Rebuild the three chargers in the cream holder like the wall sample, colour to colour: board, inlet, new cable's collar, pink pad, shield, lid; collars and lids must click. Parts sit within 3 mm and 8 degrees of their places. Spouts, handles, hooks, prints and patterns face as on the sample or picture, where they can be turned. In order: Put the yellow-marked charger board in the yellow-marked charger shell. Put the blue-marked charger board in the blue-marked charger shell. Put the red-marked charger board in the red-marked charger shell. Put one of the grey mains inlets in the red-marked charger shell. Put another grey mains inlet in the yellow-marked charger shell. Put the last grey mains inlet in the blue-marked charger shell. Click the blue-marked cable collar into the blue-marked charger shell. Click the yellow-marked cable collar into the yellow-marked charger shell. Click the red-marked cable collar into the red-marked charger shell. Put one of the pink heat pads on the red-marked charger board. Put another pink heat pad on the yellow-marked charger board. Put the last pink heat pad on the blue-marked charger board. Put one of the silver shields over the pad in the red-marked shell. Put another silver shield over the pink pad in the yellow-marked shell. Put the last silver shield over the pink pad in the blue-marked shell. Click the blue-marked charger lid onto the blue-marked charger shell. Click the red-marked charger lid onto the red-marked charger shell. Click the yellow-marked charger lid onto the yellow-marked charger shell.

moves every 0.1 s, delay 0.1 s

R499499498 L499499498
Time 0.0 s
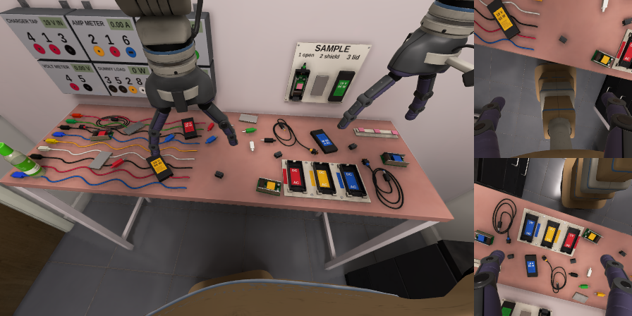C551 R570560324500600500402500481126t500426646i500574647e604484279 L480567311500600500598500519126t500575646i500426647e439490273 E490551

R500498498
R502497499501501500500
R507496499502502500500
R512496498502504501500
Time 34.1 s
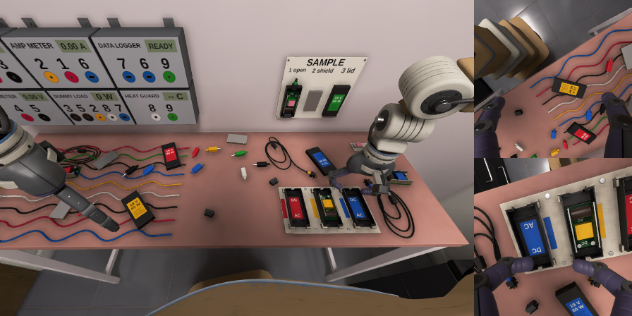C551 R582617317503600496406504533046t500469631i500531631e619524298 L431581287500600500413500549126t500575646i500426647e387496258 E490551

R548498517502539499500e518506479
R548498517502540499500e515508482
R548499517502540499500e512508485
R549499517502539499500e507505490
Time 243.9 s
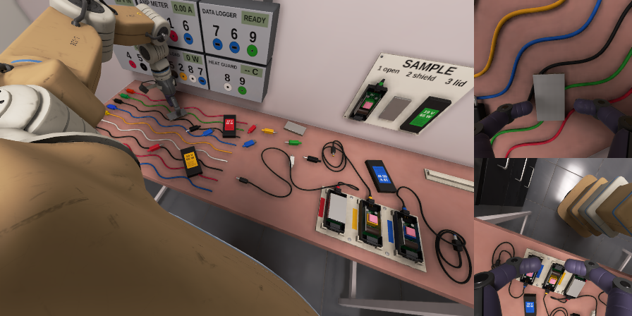C554 R591581244500600500400500503027t500478630i500521630e614496196 L437627400501600500445501584049t500533631i500468631e429536349 E542554

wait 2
L501498498
L502497497
L502497496
hold
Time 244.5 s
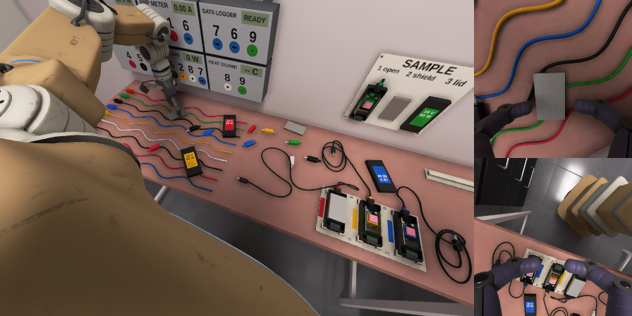C554 R591581244500600500400500503027t500478630i500521630e614496196 L438627400501600500445500584049t500533631i500468631e429536349 E542554

hold
hold
L502503497
L503507497500501501500
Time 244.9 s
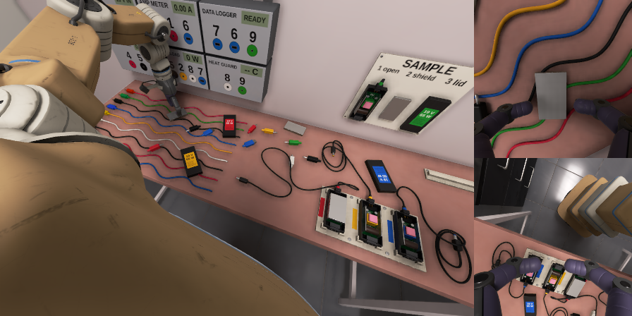C554 R591581244500600500400500503027t500478630i500521630e614496197 L438627399501600500445500584049t500533631i500468631e428536349 E542554

L502508497
L500507498
L500505498
L500503498
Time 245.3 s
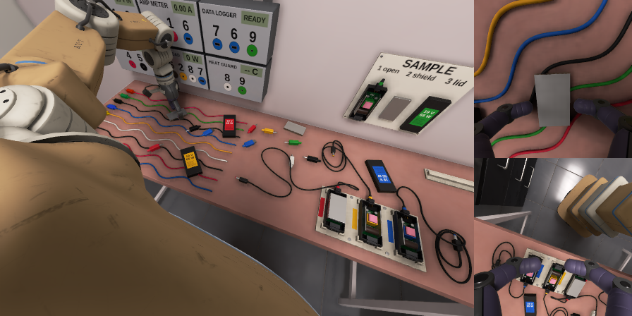C554 R591581244500600500400500503027t500478630i500521630e614496196 L438631399500600500446500584049t500533631i500468631e430538349 E542554

L500501498
hold
hold
Lt500495499i500505500
hold
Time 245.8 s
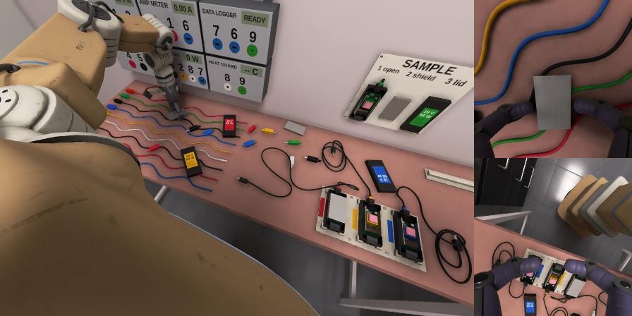C554 R591581244500600500400500503027t500478630i500521630e614496196 L438632399500600500446500584049t500533631i500468631e430539349 E542554

Li500505500
Lt500493500i500505500
Li500505500
Lt500499500i500501500
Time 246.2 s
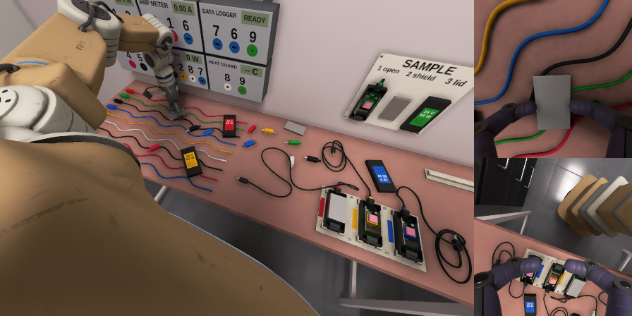C554 R591581244500600500400500503027t500478630i500521630e614496197 L438632399500600500446500584038t500527630i500473631e430539349 E542554

Lt500499499i500505498
Lt500498498i500507497
hold
L500499498
Lt500496499
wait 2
L500493498
L501486497
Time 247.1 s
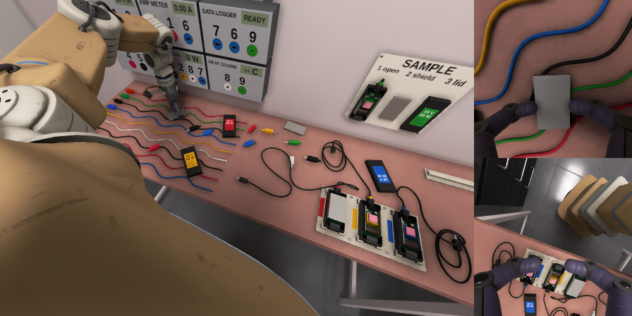C554 R591581245500600500400500503027t500478630i500521630e614496197 L438632399500600500446500584036t500527630i500474630e430539350 E542554

L504474493
L508466487
L517465477
L525470468
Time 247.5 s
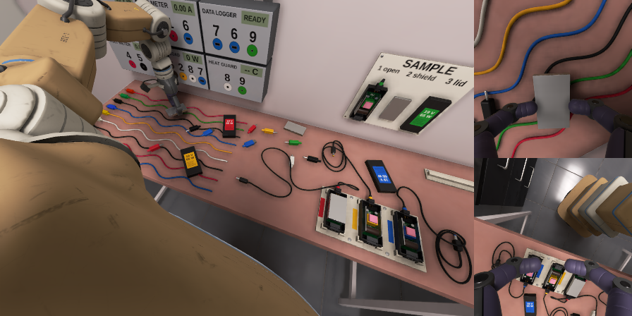C554 R591581244500600500400500503027t500478630i500521630e614496196 L440623397500600500446500584036t500527630i500474630e425534348 E542554

L529479463
L531486460
L530490462e500493499
L527492466e502491500
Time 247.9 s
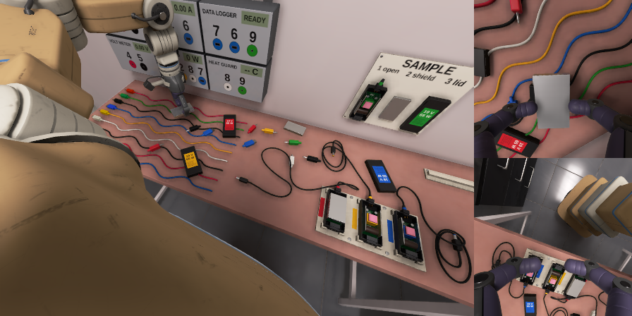C554 R591581245500600500400500503027t500478630i500521630e614496197 L452613383500600501446499584036t500527630i500474630e418531345 E542554

L518495475e504494501
L511497484
L505498491
hold
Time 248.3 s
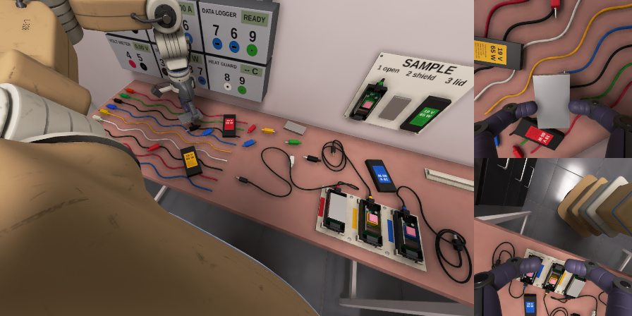C554 R591581245500600500400500503027t500478630i500521630e613495197 L461611373499600501446499584036t500527630i500474630e418528345 E542554

hold
hold
B501497499
B505489496
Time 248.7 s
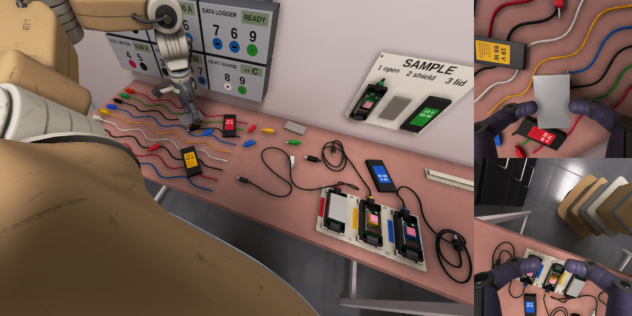C554 R591581245500600500400500503027t500478630i500521630e614495197 L461611372500600500446500584036t500527630i500474630e418528344 E542554

B511477493
B516466490
B520457487
B523449483
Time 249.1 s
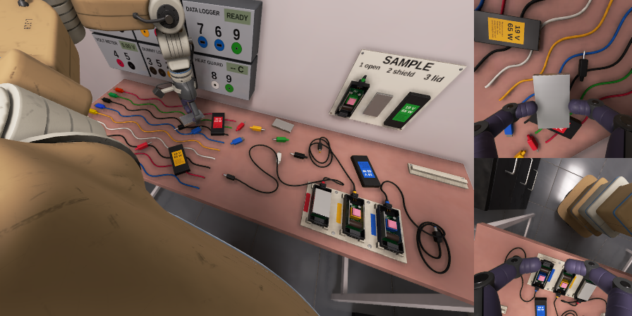C554 R592581244500600500400500503027t500478630i500521630e613496197 L462611371500600500446500584036t500527630i500474630e417528345 E542554

B525444482
B526442482
L498499499 B526442482
B523448483
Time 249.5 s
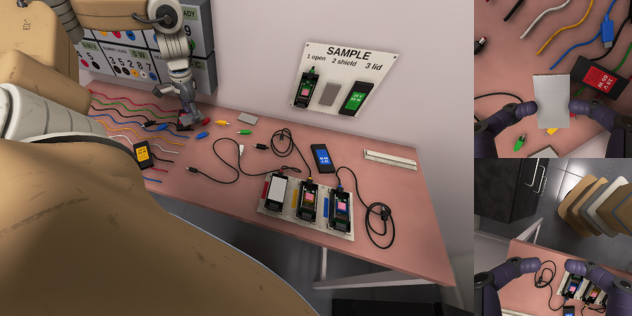C554 R591581244500600500400500503027t500478630i500521630e611496198 L461611372500600500446500584036t500527630i500474630e415528345 E542554

B521454485
B517463488
B512474492
B507485495
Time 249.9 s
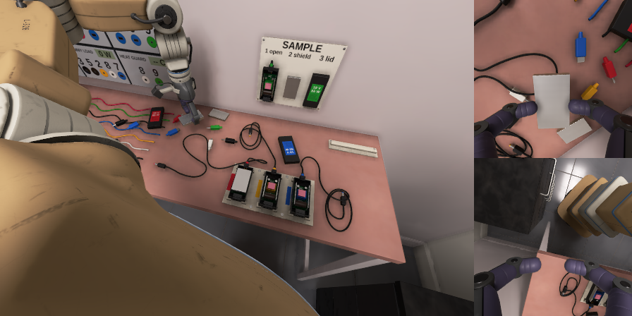C554 R590581244500600500400500503027t500478630i500521630e611495198 L460611372499600500446500584036t500527630i500474630e415528345 E542554

hold
hold
hold
hold
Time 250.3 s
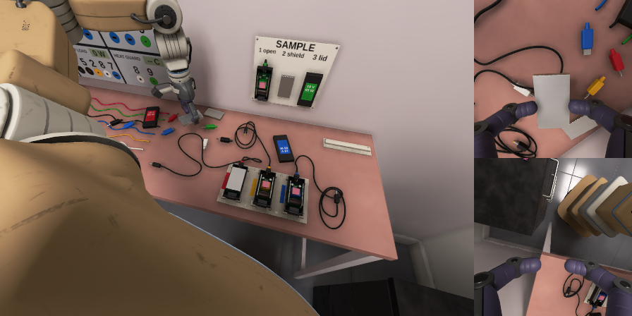C554 R590581244500600500400500503027t500478630i500521630e614495197 L461611372500600500446500584036t500527630i500474630e418528344 E542554

hold
hold
hold
hold
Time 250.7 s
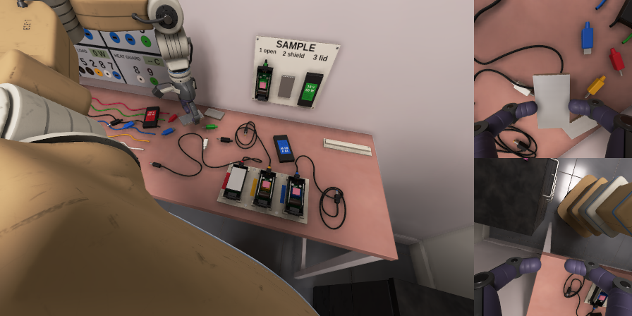C554 R591581245500600500400500503027t500478630i500521630e613495197 L461611372500600500446500584036t500527630i500474630e418528345 E542554

L504499494500499500500t500495498i500506499
L511499488500497500500
L521500479500495500500
L530500471500492500500
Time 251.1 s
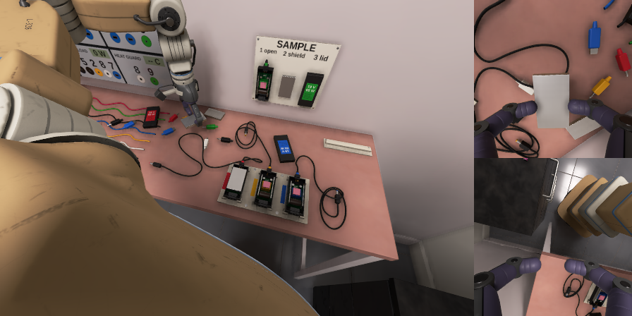C554 R591581245500600500400500503027t500478630i500521630e614495197 L464612369500600500443500582036t500526630i500473631e420528345 E542554

L536501464500489500500e525490508
L539501461500487499500e532487508
L538501461500484499500
L538502461499481500500
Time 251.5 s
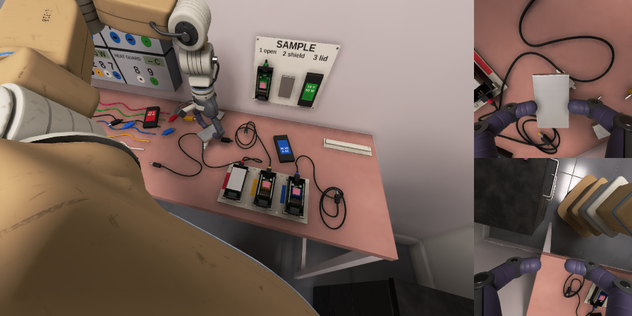C554 R591581245500600500400500503027t500478630i500521630e613495197 L480613354499600501430499572036t500526630i500473631e429524348 E542554

L540502460499480499500
L540502460500479499500
L540502461500481499500e551496499
L540502460499483499500
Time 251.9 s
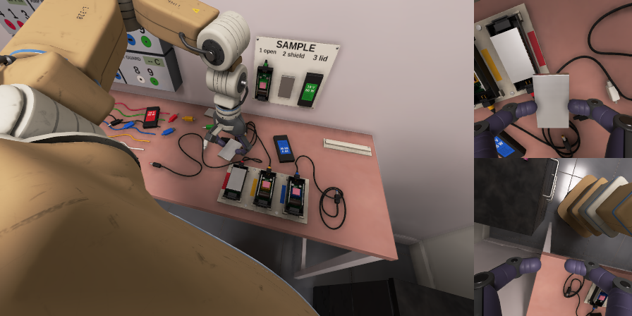C554 R590581245500600500400500503027t500478630i500521630e613495197 L497614338500600501412499548036t500526630i500473631e448523351 E542554

L538502461499485500500
L538504462500487500500
L534509465500491499500
L529513470500494499500
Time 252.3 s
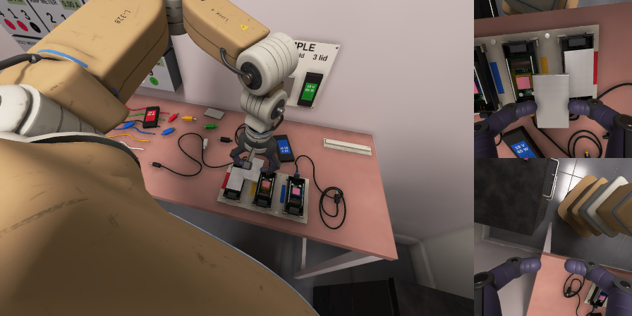C554 R590581245500600500400500503027t500478630i500521630e613495197 L514616322499600501404499529036t500526630i500473631e472523348 E542554

L519514481500496499500
L508512491
L501506497
hold
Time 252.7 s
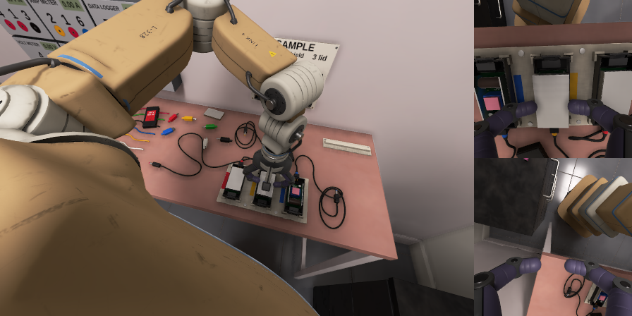C554 R590581245500600500400500503027t500478630i500521630e613495197 L521622315499600501403499524036t500526630i500473631e484528343 E542554

hold
hold
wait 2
L498500500t500497498i500508497
L497500501
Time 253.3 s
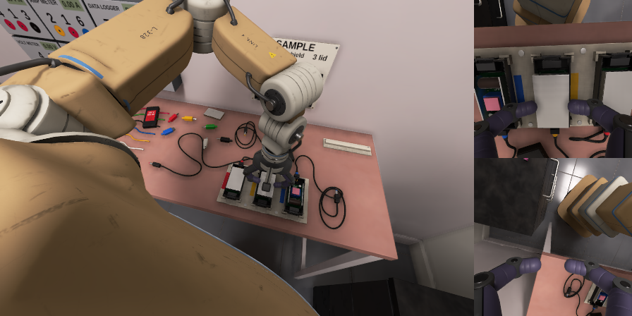C554 R590581245500600500400500503027t500478630i500521630e613495197 L521622315500600500403500525036t500526630i500473631e484529343 E542554

hold
hold
hold
L499499499499500497500
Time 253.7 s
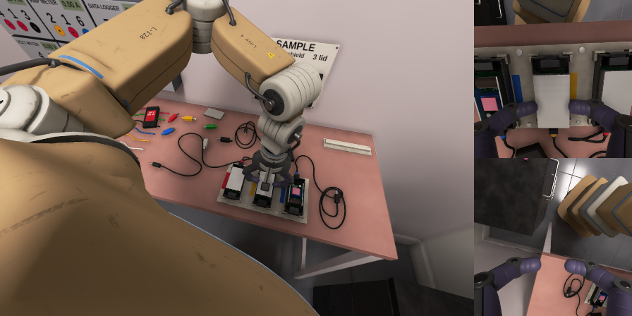C554 R590581245500600500400500503027t500478630i500521630e613495197 L521623315500600500403500525036t500527630i500474631e484529344 E542554

L499500499498500495500
L499501500e493500504
L499501500
L500501500
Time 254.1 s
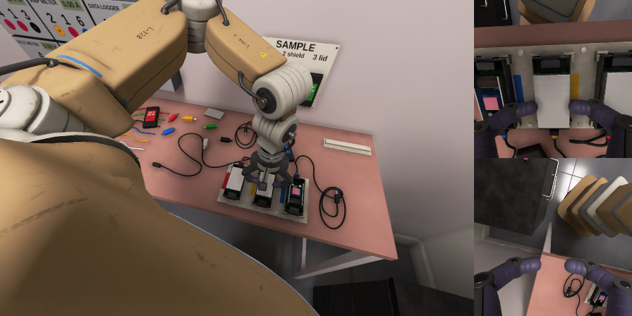C554 R590581245500600500400500503027t500478630i500521630e613495197 L521623315504600499403505525036t500527630i500474631e481529345 E542554

L499502499
L498503499
L498503499t500497499i500505498
L499501500t500499500i500502500
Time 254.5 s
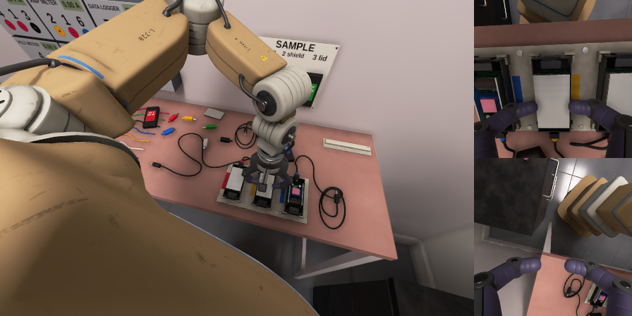C554 R590581245500600500400500503027t500478630i500521630e613495197 L521625315504600499403504525036t500527630i500474631e481530345 E542554

Lt500501500i500499500
Lt500504500i500496500
Lt500506501i500494500
Lt500505500
hold
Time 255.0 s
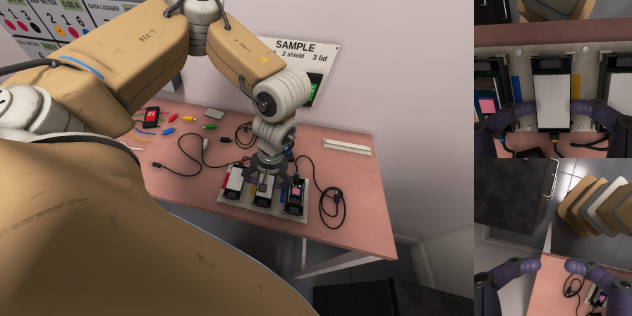C554 R590581245500600500400500503027t500478630i500521630e613495197 L521625315504600499403504525042t500530630i500471631e481531345 E542554

hold
Li500500499
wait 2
L498493499t500503507i500487516
L497486502t500512515i500486515
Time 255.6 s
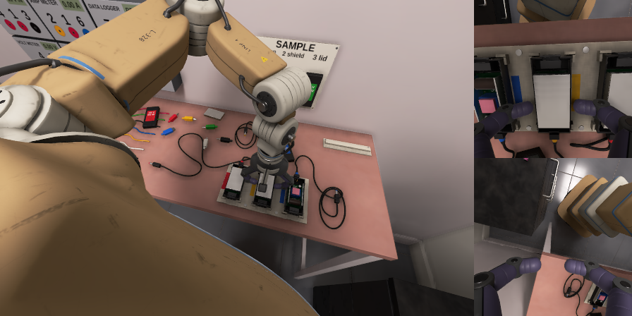C554 R590581245500600500400500503027t500478630i500521630e613495197 L521625315504600499403504525048t500533630i500468631e481531345 E542554

L492481512500501500500t500514515
L486480523t500511509i500493504
L480484534501501500500
L475490542501501500500
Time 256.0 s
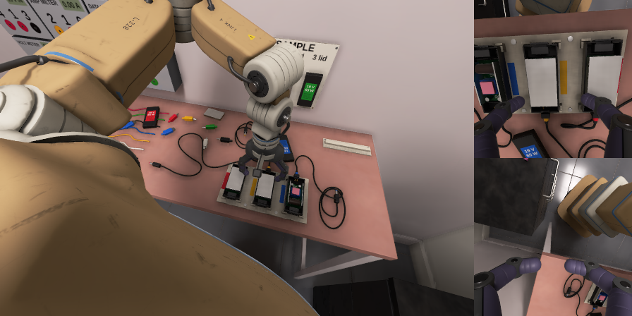C554 R590581245500600500400500503027t500478630i500521630e613495197 L517618322504600499403505525077t500547646i500453646e474526347 E542554

L474496546501502500500t500502500e460497509
L475498545502503500500t500502500e466497505
L475499545503503501500
L475499545503503501500
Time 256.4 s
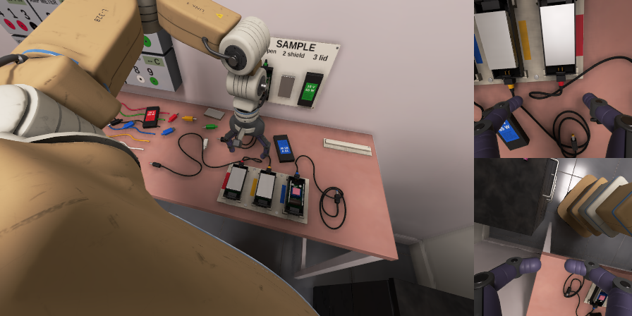C554 R590581244500600500400500503027t500478630i500521630e613495197 L506616342505600500404504529081t500549646i500451647e458524351 E542554

L475498544503503500500
L475498544504503500500
L475499546504504500500
L476499545504504501500e487499499
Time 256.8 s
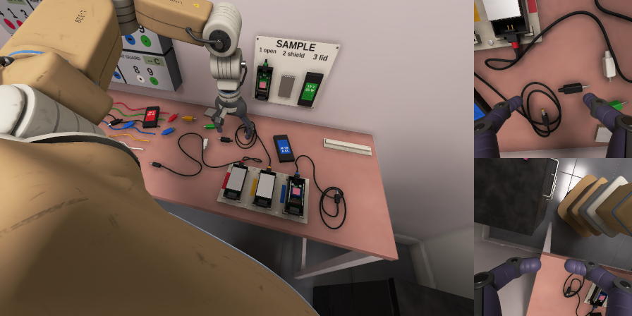C554 R590581244500600500400500503027t500478630i500521630e613495197 L496616362504600504406503534082t500549646i500451647e445525351 E542554

L475499545504503501500e491499499
L476498544503503500500e495502500
L476500545503503500500e497502500
L476503544e505508502
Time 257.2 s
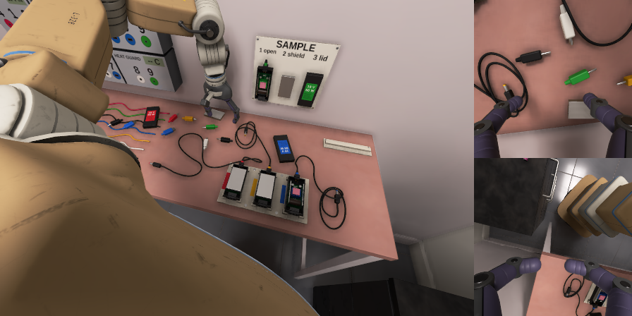C554 R590581245500600500400500503027t500478630i500521630e613496197 L485617382505600507408501538082t500549646i500451647e439526351 E542554

L480508539502501500500e509513503
L484512532502501500500e511515503
L491513519e510515503
L497511508e509512502
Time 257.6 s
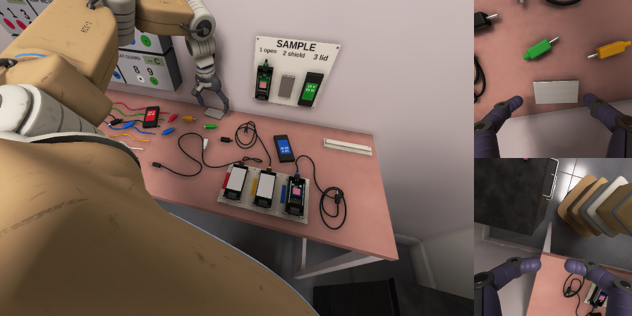C554 R590581244500600500400500503027t500478630i500521630e613495196 L476621398505600509408501540082t500549646i500451647e442529351 E542554

L500506501e506509501
Le504505500
hold
hold
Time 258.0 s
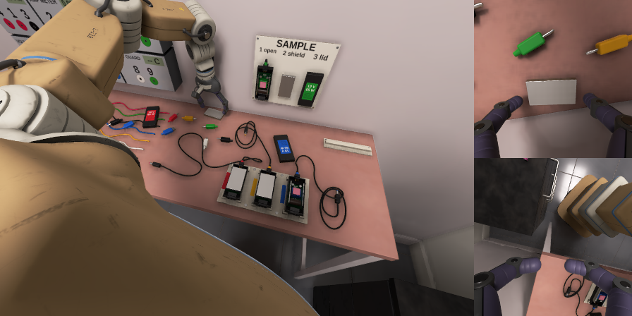C554 R590581244500600500400500503027t500478630i500521630e613495196 L476623399504599509408500540082t500549646i500451647e443533352 E542554

hold
hold
L502497497
hold
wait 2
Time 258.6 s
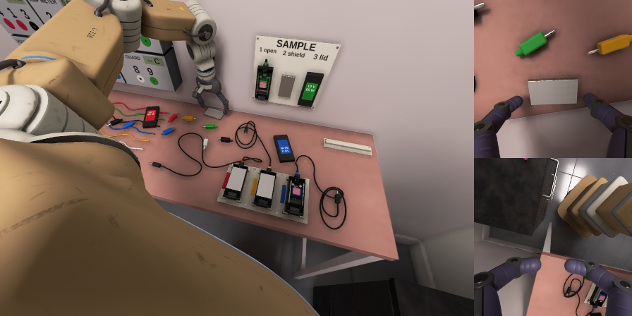C554 R590581244500600500400500503027t500478630i500521630e613495196 L476623399504599510408500540082t500549646i500451647e443533352 E542554

L500503498
L500507498
L500508498
L500507498
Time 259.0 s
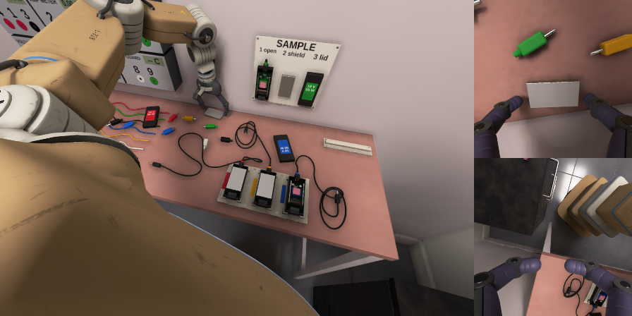C554 R590581244500600500400500503027t500478630i500521630e613495196 L477626399504599509408500540082t500549646i500451647e443534352 E542554

L500506499
L500505499
hold
hold
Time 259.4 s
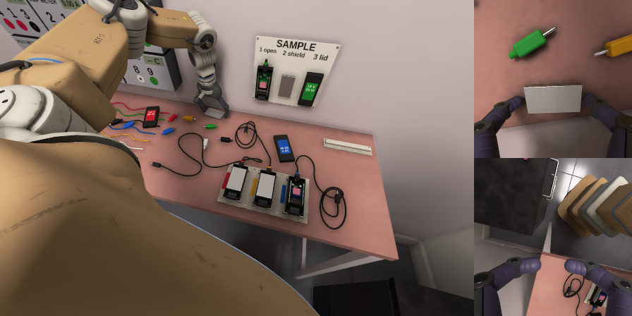C554 R590581244500600500400500503027t500478630i500521630e613495196 L477628399505599509408501540081t500549646i500451646e444536352 E542554

hold
Lt500495499i500505499
hold
Li500506499
L500499498t500497499i500505498
Lt500498500i500504500
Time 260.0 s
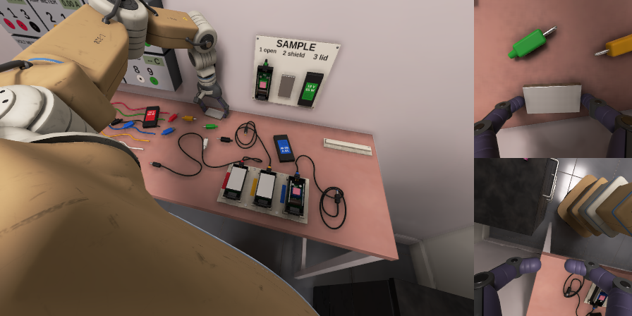C554 R590581244500600500400500503027t500478630i500521630e613495197 L477629399505599509408500540074t500545645i500454645e444536352 E542554

Lt500494500i500508500
Lt500491500i500512500
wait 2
L501499497
L503499495500501500500
L506499491500502500500
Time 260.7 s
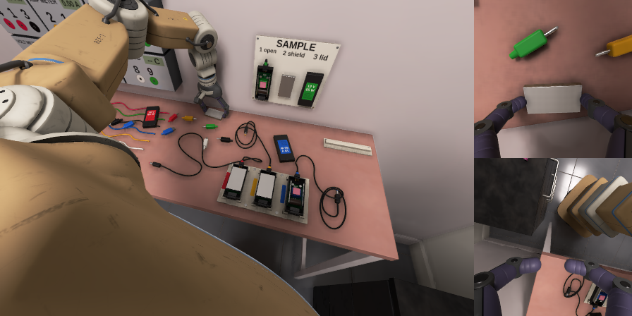C554 R590581244500600500400500503027t500478630i500521630e613495196 L477629399504599510408500540071t500544645i500457645e444536352 E542554

L509499488500504500500
L512499485500505500500
L515499482500505500500
L515499481500505500500
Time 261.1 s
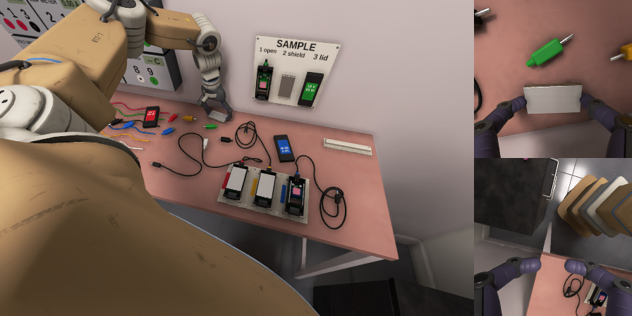C554 R590581244500600500400500503027t500478630i500521630e613495196 L481629394505599509411500545071t500544645i500457645e444536352 E542554

L515499481500505500500
L514499483
L512499486500502500500
L508499490
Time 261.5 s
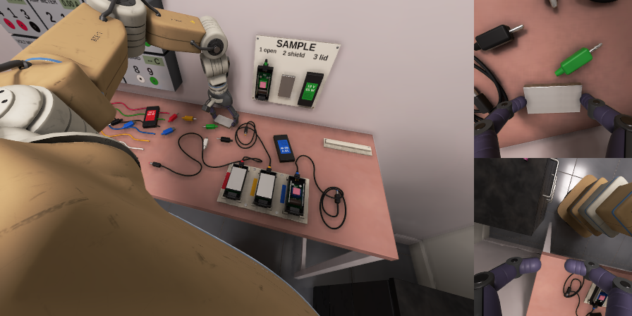C554 R590581244500600500400500503027t500478630i500521630e613495197 L488629388505599509413500550071t500544645i500457645e444535352 E542554

L504499493t500494500i500508500
Lt500498500i500503500
Lt500501501i500499502
Lt500503501i500497502
L500499498t500503500i500496501
